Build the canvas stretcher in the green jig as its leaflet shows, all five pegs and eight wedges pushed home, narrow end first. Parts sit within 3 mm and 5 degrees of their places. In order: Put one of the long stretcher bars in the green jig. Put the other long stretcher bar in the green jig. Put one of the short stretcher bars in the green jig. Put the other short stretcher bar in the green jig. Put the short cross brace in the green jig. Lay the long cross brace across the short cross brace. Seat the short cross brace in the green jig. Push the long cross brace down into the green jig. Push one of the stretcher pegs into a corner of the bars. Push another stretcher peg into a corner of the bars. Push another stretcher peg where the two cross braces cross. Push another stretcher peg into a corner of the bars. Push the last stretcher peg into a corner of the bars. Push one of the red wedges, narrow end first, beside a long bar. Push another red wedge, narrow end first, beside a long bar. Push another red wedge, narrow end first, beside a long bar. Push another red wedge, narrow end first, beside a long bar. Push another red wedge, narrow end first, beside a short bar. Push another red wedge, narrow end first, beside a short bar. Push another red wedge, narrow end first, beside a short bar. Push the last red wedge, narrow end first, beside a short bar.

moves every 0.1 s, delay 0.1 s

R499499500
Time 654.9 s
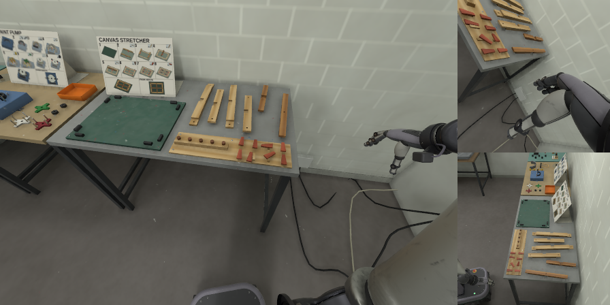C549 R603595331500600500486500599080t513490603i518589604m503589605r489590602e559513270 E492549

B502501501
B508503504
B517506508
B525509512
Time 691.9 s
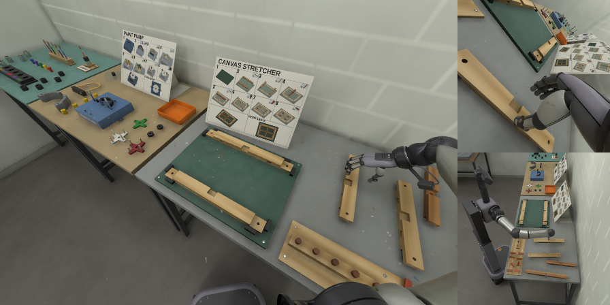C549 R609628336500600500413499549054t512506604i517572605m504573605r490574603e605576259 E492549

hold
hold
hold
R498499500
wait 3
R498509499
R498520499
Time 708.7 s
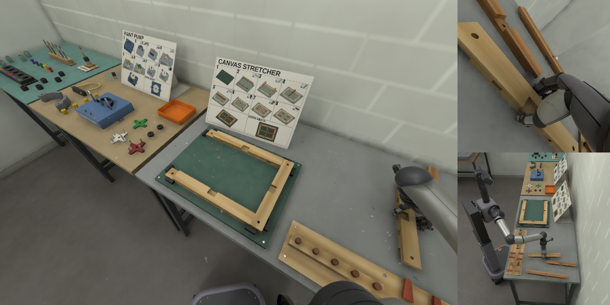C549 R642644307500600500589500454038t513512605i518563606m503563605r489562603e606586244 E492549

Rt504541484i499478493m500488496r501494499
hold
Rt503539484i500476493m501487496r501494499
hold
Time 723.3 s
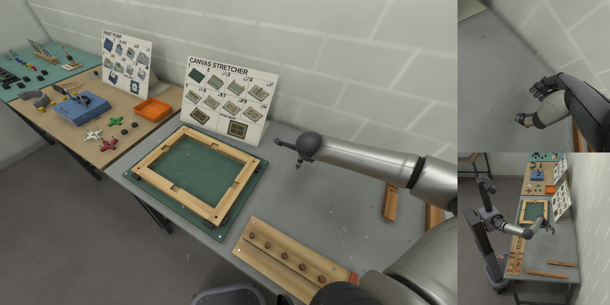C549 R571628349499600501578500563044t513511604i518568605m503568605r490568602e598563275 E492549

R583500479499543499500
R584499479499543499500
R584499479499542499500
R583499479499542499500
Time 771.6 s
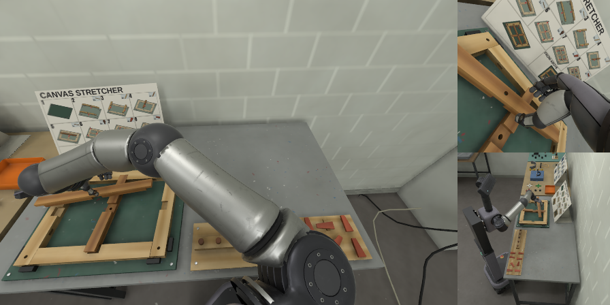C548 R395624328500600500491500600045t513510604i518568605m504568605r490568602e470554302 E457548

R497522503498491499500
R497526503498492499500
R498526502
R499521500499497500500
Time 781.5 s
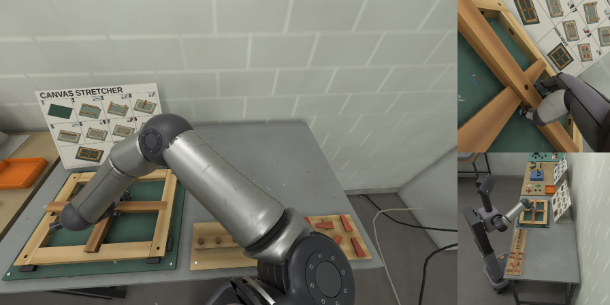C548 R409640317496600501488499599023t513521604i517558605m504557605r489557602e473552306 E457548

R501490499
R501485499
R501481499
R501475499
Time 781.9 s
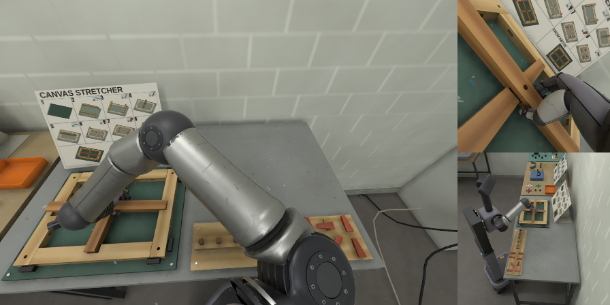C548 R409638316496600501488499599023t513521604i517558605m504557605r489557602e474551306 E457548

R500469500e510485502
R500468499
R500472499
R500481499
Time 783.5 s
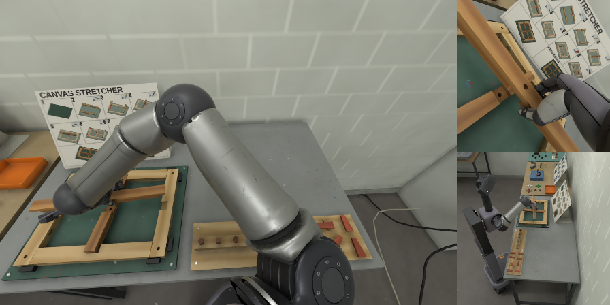C548 R411625317496600500468499595023t514521604i516558605m504557605r489556602e484541309 E457548

R512499504500470499500
R512499504500470499500t502537482m500487495
R512499504501470499500
R511499504501470499500
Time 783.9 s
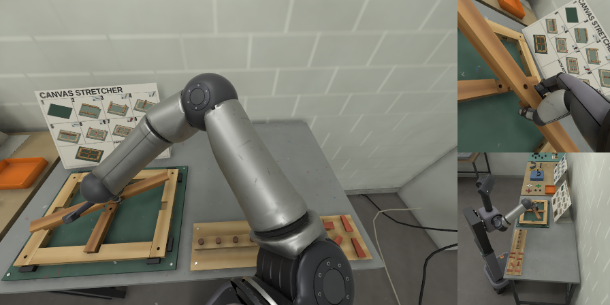C548 R415625319498600499436499577023t514521604i516558605m503557605r489556602e495539315 E457548

R511499504501470499500
R511499504501470499500
R511499504501470500500
R512499504500470500500e522501509
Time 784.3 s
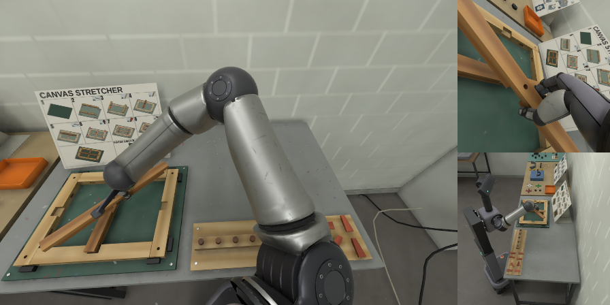C548 R419625321500600500414500552023t514521604i516558605m503557605r489556602e502539319 E457548

R512499504500470499500t501537482i501477492e520501507
R511498504501470500500e519504508
R510498504501470500500e522513513
R510498504502470500500e527525519
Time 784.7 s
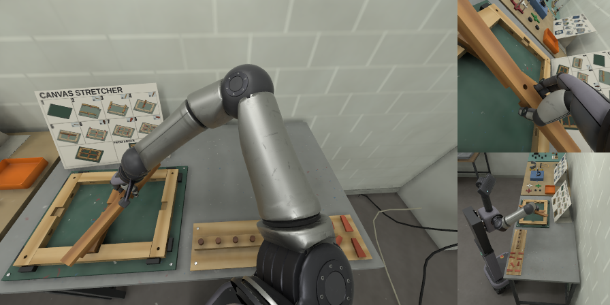C548 R422625322500600500403500525023t514521604i518557605m503557605r489556602e507539321 E457548

R510500504501473500500
R509503503501476500500
R507512502501482500500
R504521501501488500500
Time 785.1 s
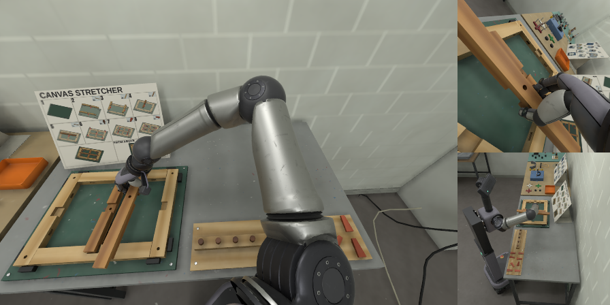C548 R425625324500600501400500493023t513521604i519557605m503557605r490557602e515550327 E457548

R502525500
R500524499500497500500
R500519499
R500514498
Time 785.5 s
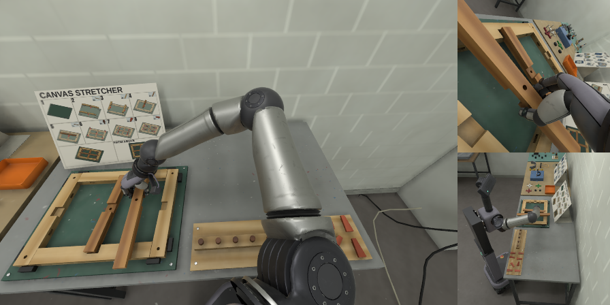C548 R426632324500600502401500485023t513521604i519557605m503557605r490557602e515554329 E457548

R500510498
R500507498
R500505499
R500503499
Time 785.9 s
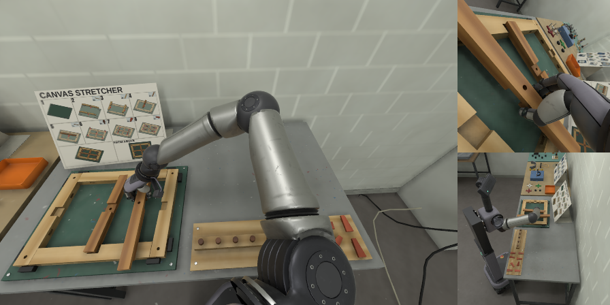C548 R426636324500600502401500485023t513521604i519557605m503557605r490557602e513556329 E457548

hold
hold
hold
hold
hold
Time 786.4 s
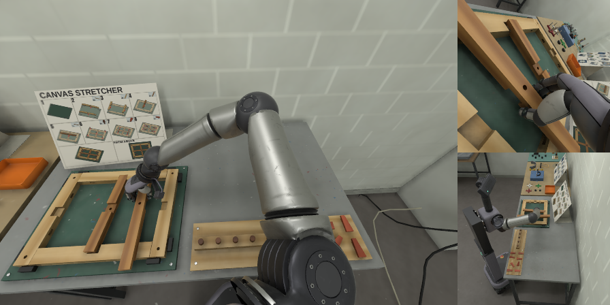C548 R426638324500600502401500485023t513521604i519557605m503557605r490557602e513556329 E457548

hold
R499499498
hold
hold
Rt503537483
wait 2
R500500499t501521494i498488497m501493498r500497499
Rt500501500i500501500m500500501r500500501
Rt500499500i500502500m500502500r500502500
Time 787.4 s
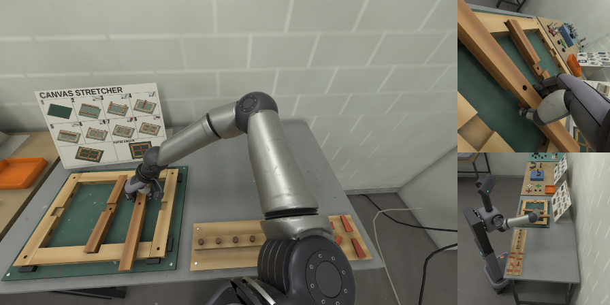C548 R426638324500600502401500485024t513520604i519557605m503557605r490557602e513556329 E457548

Rt500498500i501503500m499503500r500503500
Rt500498499i501503500m500504499r500504499
Rt500492499i500508500m500508500r500508500
Rt500491500i499508500m500508500r500509500
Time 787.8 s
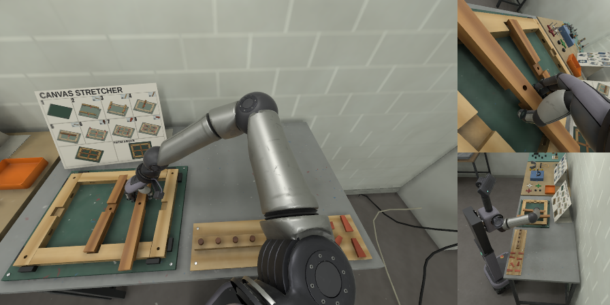C548 R426638324500600502401500485030t513517604i519560605m503560605r489559602e513556329 E457548

Rt500494500
Ri499502500
Rt500501500
R500495499
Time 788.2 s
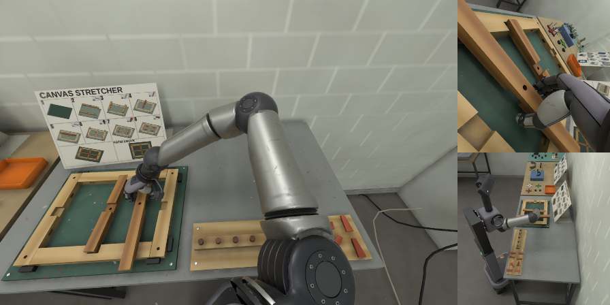C548 R426638324500600502401500485045t513510604i518568605m503568605r489568602e513556329 E457548

R500489499
R498478498
R494468496
R483467492499502500500
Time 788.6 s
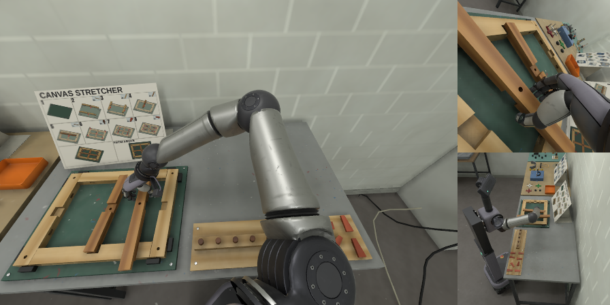C548 R426632324500600502401500485044t513511604i518568605m503568605r489568602e514554328 E457548

R466477486498504500500e474492492
R452489481497507500500e457498489
R444497479496508500500e448502485
R447500479497507500500e451504484
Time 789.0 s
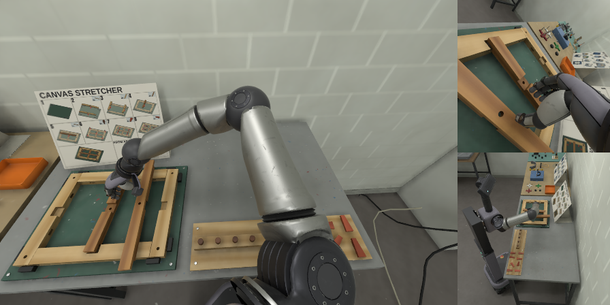C548 R413627319500600499400500491044t513511604i518568605m503568605r489568602e503552325 E457548

R456500482497506500500e459505485
R469499486
R482499492
hold
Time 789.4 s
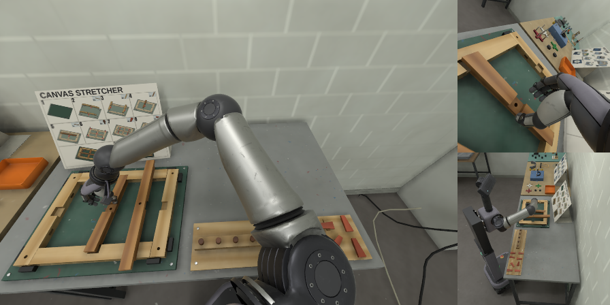C548 R403627315501600496400501496044t513511604i518568605m503568605r489568602e494553322 E457548

hold
hold
hold
R500508499500501500500
R500516499
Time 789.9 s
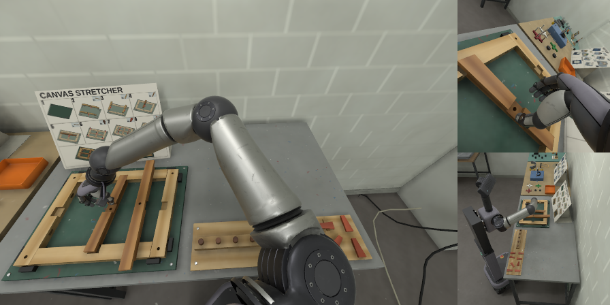C548 R401628315500600496400500496044t513511604i518568605m503568605r489568602e492554321 E457548

R500526499
R500530499
R500529499
R500523499
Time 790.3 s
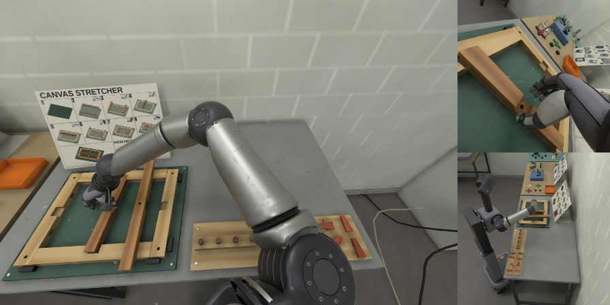C548 R401635315500600496400500497044t513511604i518568605m503568605r489568602e490556321 E457548

R501515499
hold
hold
hold
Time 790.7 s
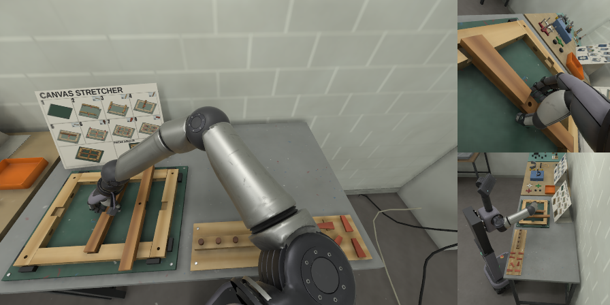C548 R401640315500600496400500497044t513511604i518568605m503568605r489568602e489559321 E457548

R500500499
hold
Rt500504500i500496500m500496500r500496500
Rt500505500i500495500m500495500r500495500
Rt500505500i500495500r500495500
Rt500504500i500495500m500495500r500495500
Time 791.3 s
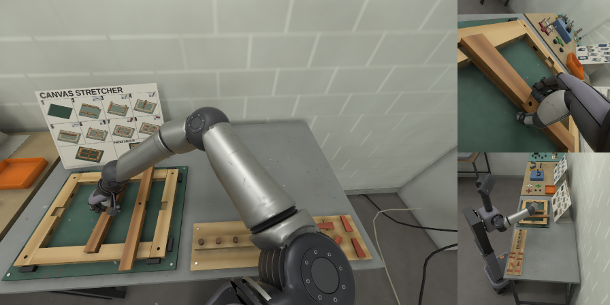C548 R401641315500600496400500497037t513514604i518564605m503564605r489565602e488559321 E457548

Rt500504500i500495500m500495500r500495500
Ri500495500r500495500
Rt500503500i500495500m500495500r500495500
Rt500501500i500497500m500495500r500495500
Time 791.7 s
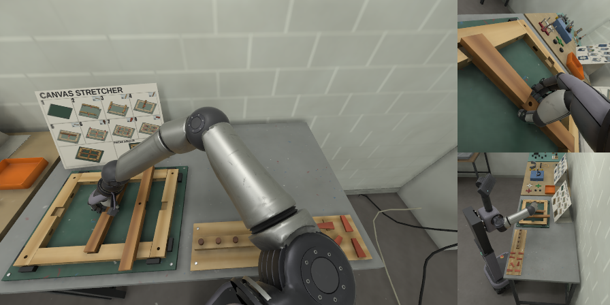C548 R401641315500600496400500497029t513518604i518559605m503559605r489559602e488559321 E457548

Rt500499500i500500499m500498500r500501500
Rt501515497i499492498m500498499r500498500
Rt503530490i499484495m500494497r500496499
Rt504540482i499478492m501490496r501494498
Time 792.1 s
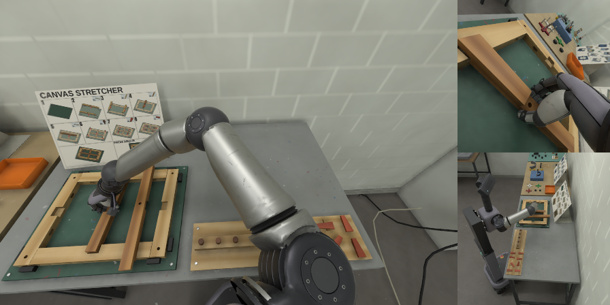C548 R401640315500600496400500497026t513519604i518557605m503557605r489558602e488559321 E457548

Rt504537483r501494498
Rt504538483i499476491m501488496
hold
R500498499
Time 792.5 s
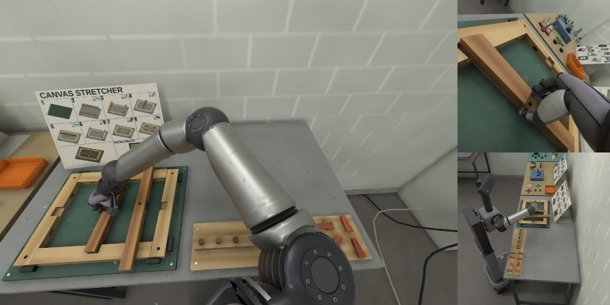C548 R401641315500600496400500497024t513520604i514556605m504557605r490557602e488560321 E457548

R500495499t505538482i504476491
R500490499
R500481499502501500500
R501474499503501501500
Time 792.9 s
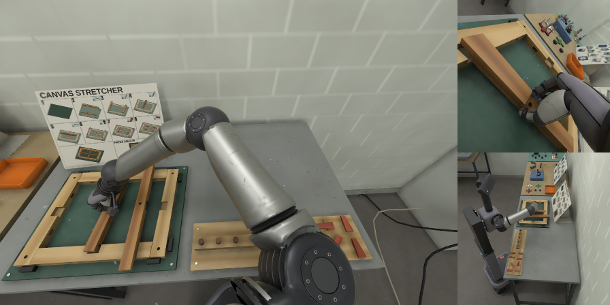C548 R401639315500600496400500497024t513520604i514556605m504557605r490557602e489558320 E457548

R501470499e506480497
R501472499503501500500e506484498
R500479498503500500500e504489498
R500488499502500500500t501537482i503475489m500489495r500497500e502493499
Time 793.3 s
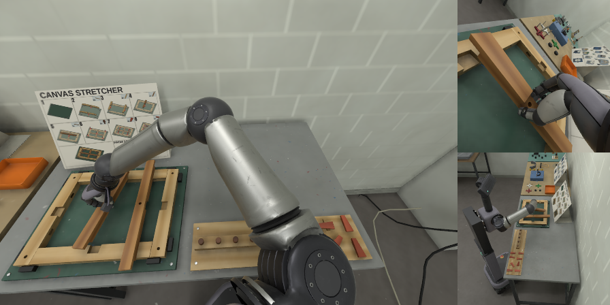C548 R401631315500600499400500497023t515520604i514556605m504556605r490555601e490553320 E457548

hold
hold
Rt500538482i500476490r500495499
hold
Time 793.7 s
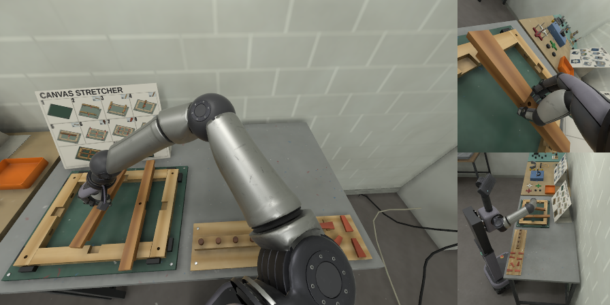C548 R401629315500600500400500497023t515520604i517556605m503556605r490556602e491551320 E457548

hold
R500499498501499501500
R499499498502498504500
R498498499505496508500
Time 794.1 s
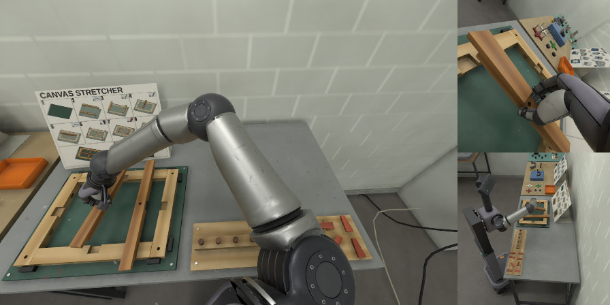C548 R401629315499600501400499497023t515520604i517556605m503556605r490555602e491551319 E457548

R498500498507494511500
R497505495507494512500t500538482e481471473
R499506497506494510500e468463455
R500509500504496507500e467470455
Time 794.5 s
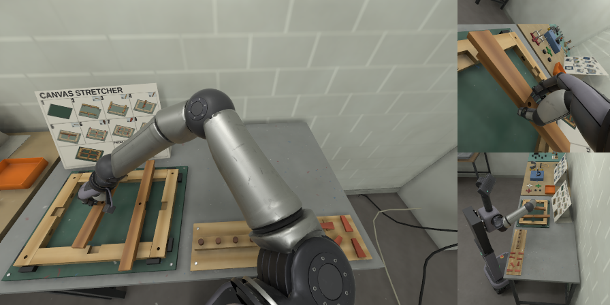C548 R400629315489599506401490492023t515520604i517556605m503556605r490555602e489547317 E457548

R502510502e474484466
R501508503
R501504502
R500501501501500500500t499538482
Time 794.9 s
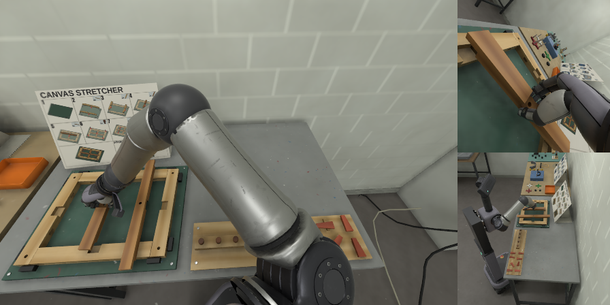C548 R400633315483598509402484488023t514520604i517556605m503556605r490556602e481540306 E457548

hold
hold
hold
R501504497500502500500
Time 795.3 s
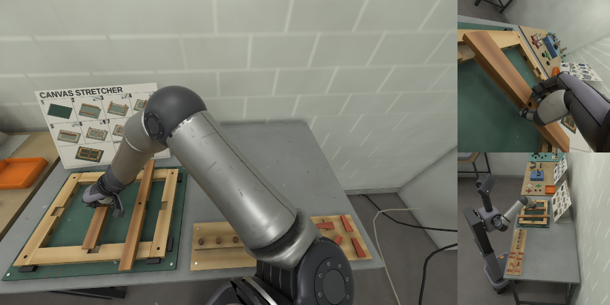C548 R400633315483598509402484488023t512520604i517556605m503557605r489557603e480540305 E457548

R501507497500505501500
R501509497501505501500
R500507498
R500505499
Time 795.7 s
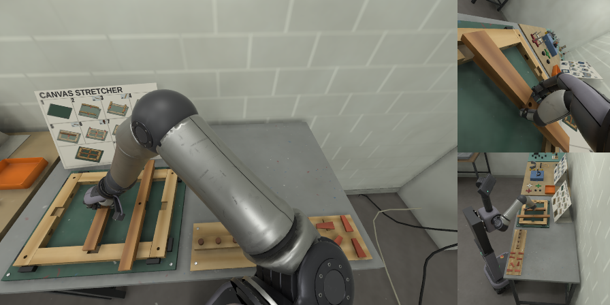C548 R400635315483598510402484491023t511520604i517556605m503557605r489557603e476540300 E457548

R501503499
R501502498
R501501497
R500501497499500500500
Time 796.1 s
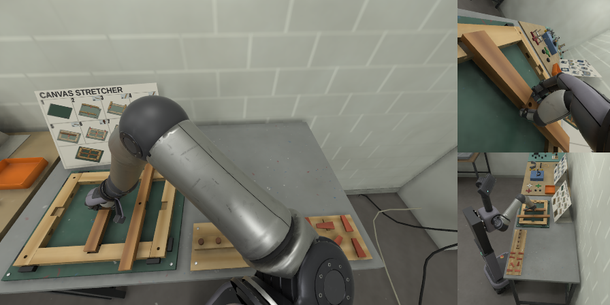C548 R400637315483598511402483493023t511520604i517556605m503557605r489557603e474540297 E457548

R500502498498500500500
R500503499497500500500t503537482r500493498
R501504500
R501504500498500499500
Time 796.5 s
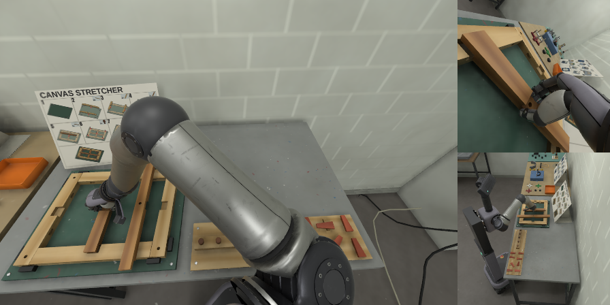C548 R400637314483598509402483493023t511520604i517556605m503557605r489557603e474541299 E457548

R500503499498500500500
R501502499
R503501499
R505500500
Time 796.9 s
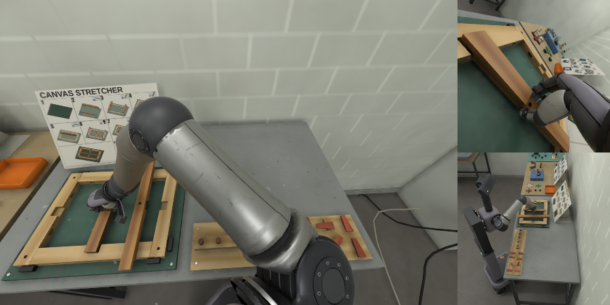C548 R400639314483598507402483493024t512520604i517556605m503557605r489557603e475542301 E457548

R505500500
R505500500
R505500499500500499500
R503501498500500494500
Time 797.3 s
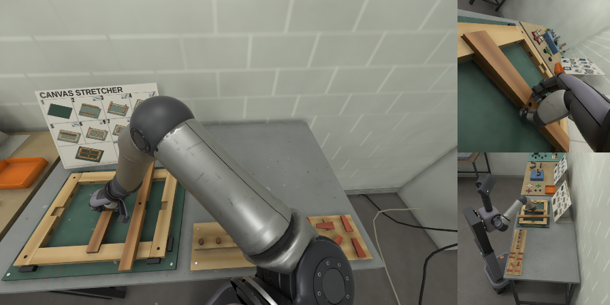C548 R402639315483598507402483493024t512520604i517556605m503557605r489557603e476542301 E457548

R501501498501500490500
R499501499501500489500
R499501500501500491500e522522535
R498500500501500493500
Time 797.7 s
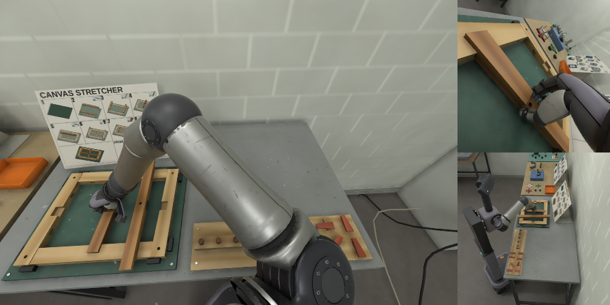C548 R402640314491599507401492493023t512520604i517556605m503557605r489557603e479544307 E457548

R498499500501500494500
R498502499
R498504499
R499504499
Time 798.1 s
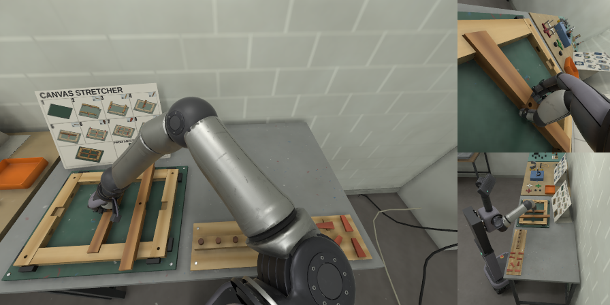C548 R402641314499600507400499493024t512520604i517556605m503556605r489556602e483551314 E457548

Rt503538482m500490496
hold
hold
Rt502530489i500482493m501492497r500495499
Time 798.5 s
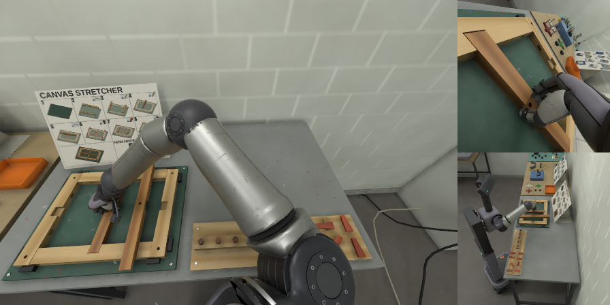C548 R401642314499600507400499493024t512520604i517556605m502556605r489556602e482551314 E457548

Rt500511497i501494498m500497499r500498500
Rt500499500i500501500m500501500r500501500
Rt500498500i500502500m500502500r500502500
Rt500498500i500504500m500504500r500504500
Rt500497499i500505500m500505500r500505500
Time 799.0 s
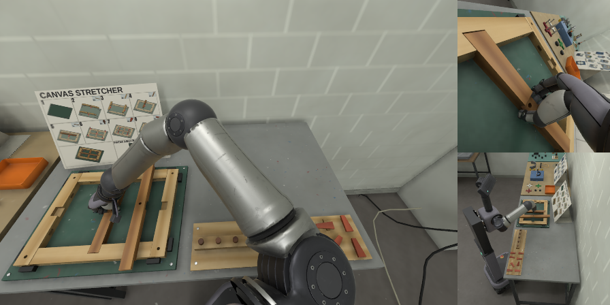C548 R401642314499600507400499493028t512517604i517557605m502558605r489557603e483551314 E457548

Rt500491499i500512500m500510500r500510500
Rt500492500i501512500m501508500r501508500
Rt500496501i501511500m501505500
Ri501507500
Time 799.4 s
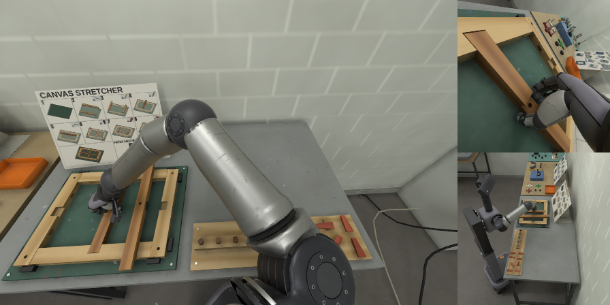C548 R401642314499600507400499493046t512509604i517569605m503567605r489567603e483551314 E457548

R500499499t500502500
R500494499t501502500i500498500
R500488499t501502500i500495500
R500477499
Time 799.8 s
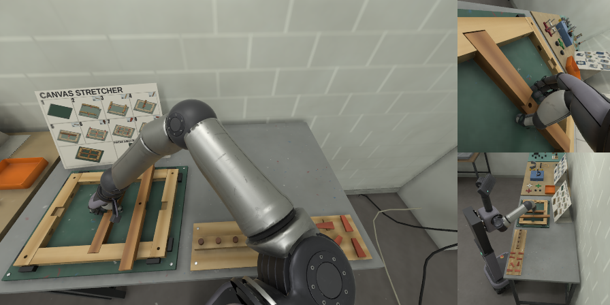C548 R401642314499600507400499493048t512510604i518573605m503568605r489568603e483551314 E457548

R500469499
R500466499
R500470499
R500479499
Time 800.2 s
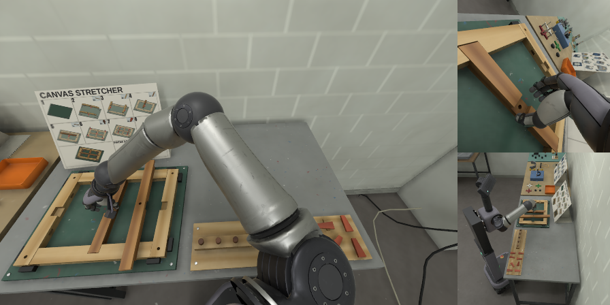C548 R401634314499600508400499493044t513511605i518568605m503568605r489568603e486548315 E457548

hold
hold
hold
hold
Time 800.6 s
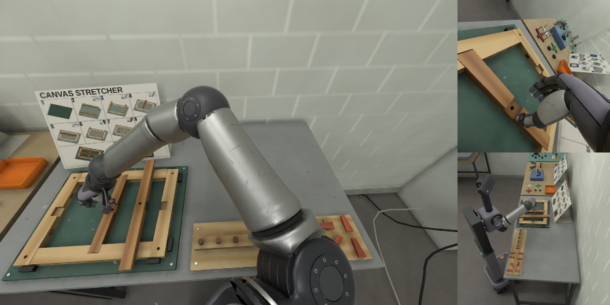C548 R401629314499600508400499493044t513511605i518568605m503568605r489568603e488546315 E457548

R501494499
R502490500
R508489502499499500500
R517491506
